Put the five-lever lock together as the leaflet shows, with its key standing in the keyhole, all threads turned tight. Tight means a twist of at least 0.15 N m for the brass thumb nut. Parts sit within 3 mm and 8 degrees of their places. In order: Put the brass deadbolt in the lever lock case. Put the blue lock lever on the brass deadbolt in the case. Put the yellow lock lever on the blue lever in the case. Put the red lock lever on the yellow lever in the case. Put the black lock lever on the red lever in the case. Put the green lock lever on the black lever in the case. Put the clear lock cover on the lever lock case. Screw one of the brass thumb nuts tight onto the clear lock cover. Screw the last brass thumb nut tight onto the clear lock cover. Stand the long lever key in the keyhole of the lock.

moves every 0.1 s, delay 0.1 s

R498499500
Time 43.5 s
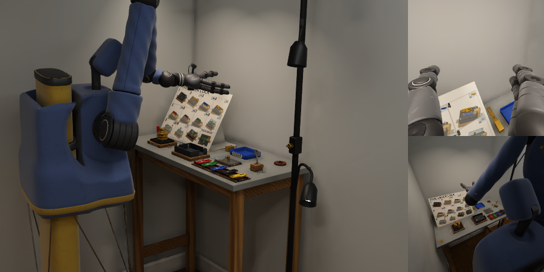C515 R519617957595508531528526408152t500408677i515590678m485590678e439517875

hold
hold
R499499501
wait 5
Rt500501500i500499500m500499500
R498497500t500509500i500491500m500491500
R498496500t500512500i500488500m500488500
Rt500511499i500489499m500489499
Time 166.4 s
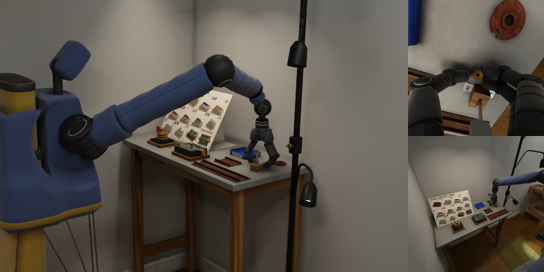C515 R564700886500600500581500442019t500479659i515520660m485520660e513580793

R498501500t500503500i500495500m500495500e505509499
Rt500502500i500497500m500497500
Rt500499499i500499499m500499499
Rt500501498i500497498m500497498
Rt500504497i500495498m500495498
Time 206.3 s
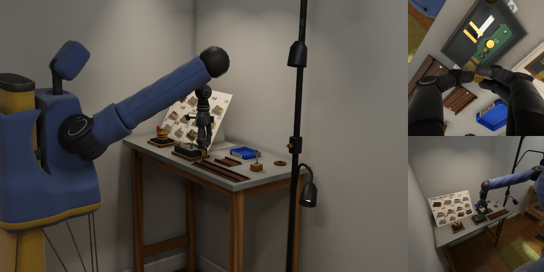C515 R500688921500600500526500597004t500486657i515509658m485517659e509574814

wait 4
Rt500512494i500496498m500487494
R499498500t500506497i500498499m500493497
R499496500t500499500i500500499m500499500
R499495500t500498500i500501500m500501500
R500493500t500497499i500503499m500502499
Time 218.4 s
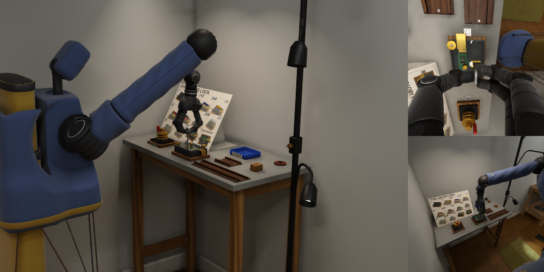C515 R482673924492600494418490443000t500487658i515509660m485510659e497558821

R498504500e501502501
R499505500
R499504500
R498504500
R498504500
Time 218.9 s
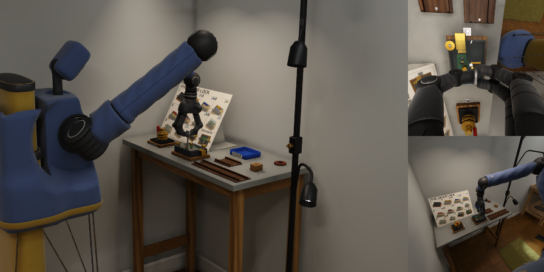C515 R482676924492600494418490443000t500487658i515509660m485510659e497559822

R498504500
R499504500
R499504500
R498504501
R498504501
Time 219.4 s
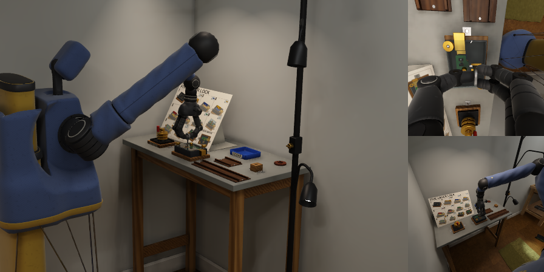C515 R482679924492600494418490443000t500487658i515509660m485510659e498561822

R499504500
R499503500
R499502500
R498501500
R498501500
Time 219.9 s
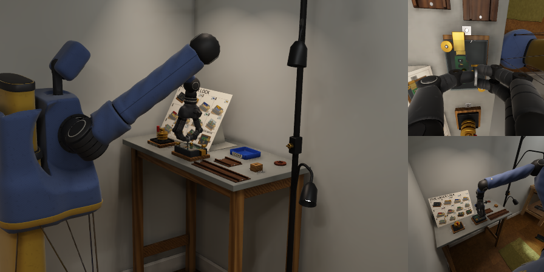C515 R482681924492600494418490443000t500487658i515509660m485510659e499562823

R499501500
R499502500
R499499500
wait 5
Rt500504498i500495497
R498498500t500502499i500498499m500498499
Rt500499500i500501500m500501500
Rt500498500i500502500m500502500
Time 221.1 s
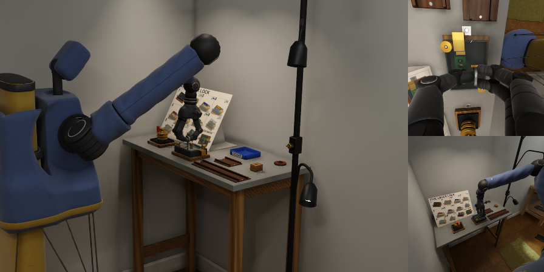C515 R482682924492600494418490443001t500486658i515510660m485511660e499562823

R499496501t500497500i500503500m500503500
R499489501t500496500i500504500m500504500
R498481500t500499500i500503500m500502500
R497472498502500498500t500491500i500510500m500509500
R496468497504500496500t500490500i500513500m500512500
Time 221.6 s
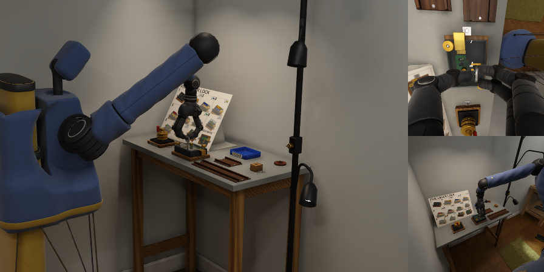C515 R481674924494600495418492443012t500481658i515516660m485516660e497559820

R495475496508500494500t500491500
R495484495511500491500e499494467
R496490495513501490500e500496466
R495491496514501489500
R494492496514500489500
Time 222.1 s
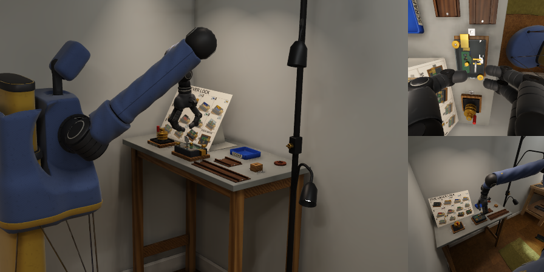C515 R480666922508599513418514444031t500472658i515527660m485526660e496555804

R495492497514500489500
R495492497514500490500
R495492496513500490500
R495492495513500489500e498500478
R495492496513500490500e498500480
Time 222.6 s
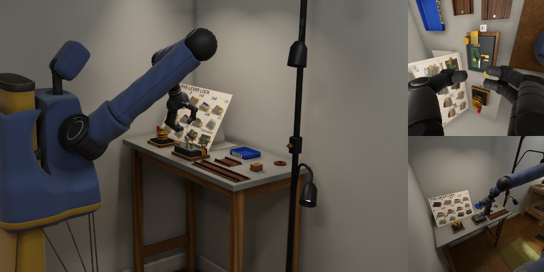C515 R479662920527589537424543452032t500472658i515527660m485526660e495554791

R495492496511500491500
R496492496509500493500
R496493497506500495500
R496494497504500497500
R497496499
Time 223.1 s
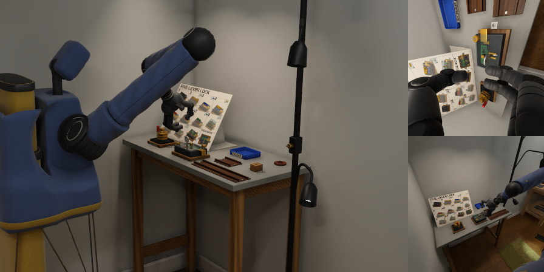C515 R478658918538576552431561461032t500472658i515527660m485526660e494553786

hold
hold
R498499500
hold
hold
hold
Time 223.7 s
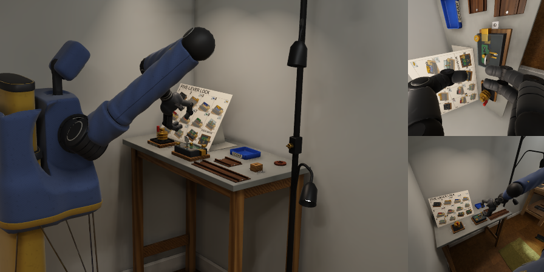C515 R478658918538576552431561462032t500472658i515527660m485526660e494553785

hold
hold
hold
hold
hold
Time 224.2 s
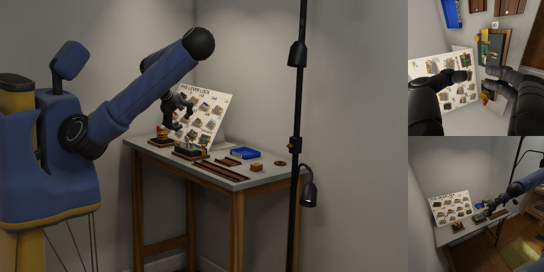C515 R478658918538576552431561461032t500472658i515527660m485526660e494553785

hold
hold
hold
hold
hold
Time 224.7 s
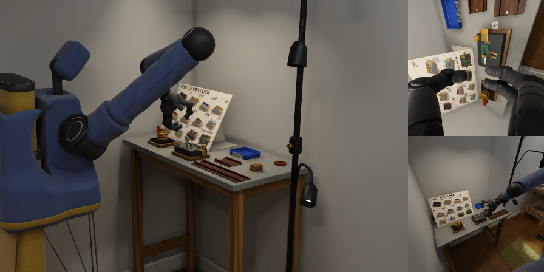C515 R478658918538576552431561461032t500472658i515527660m485526660e494553785

done
